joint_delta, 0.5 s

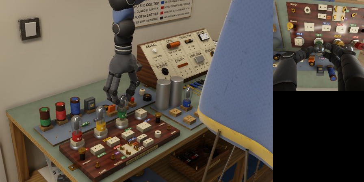R joints 92 21 -111 115 -70 -5 93, 591 8 140, -4 2 -100, 0 100 2, 28, tips 0 -26 176, 15 26 178, -15 24 177. Torso joints 853. Base. Camera -166 665 670, 65 -62 -44, -68 -73 4

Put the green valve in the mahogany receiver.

R496500500497501497498485t500529487i500474490m500477492
